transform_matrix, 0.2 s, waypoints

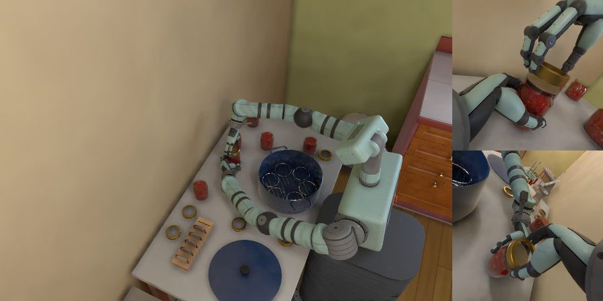R 656 -125 954, 0 0 -100, 7 100 0, 58, tips 12 4 104, 18 74 106, 3 75 105. L 656 -125 880, -15 -93 -34, -99 16 0, 64, tips 13 -2 105, 18 -81 106, 3 -78 105. Base. Camera 105 937 2345, 32 -57 -76, -90 -44 -4
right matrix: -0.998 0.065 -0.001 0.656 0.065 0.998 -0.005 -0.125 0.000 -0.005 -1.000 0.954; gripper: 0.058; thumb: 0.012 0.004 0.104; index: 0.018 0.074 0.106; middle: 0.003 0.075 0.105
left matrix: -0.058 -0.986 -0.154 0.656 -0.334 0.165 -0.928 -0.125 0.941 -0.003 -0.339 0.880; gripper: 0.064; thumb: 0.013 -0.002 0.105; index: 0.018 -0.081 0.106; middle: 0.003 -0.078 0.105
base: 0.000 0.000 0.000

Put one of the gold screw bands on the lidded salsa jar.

right gripper: 0.043; thumb: 0.013 0.029 0.101; index: 0.017 0.058 0.105; middle: 0.003 0.064 0.104
left matrix: -0.058 -0.986 -0.154 0.656 -0.334 0.164 -0.928 -0.124 0.941 -0.002 -0.339 0.880; gripper: 0.045; thumb: 0.014 -0.026 0.103; index: 0.017 -0.064 0.106; middle: 0.003 -0.069 0.104
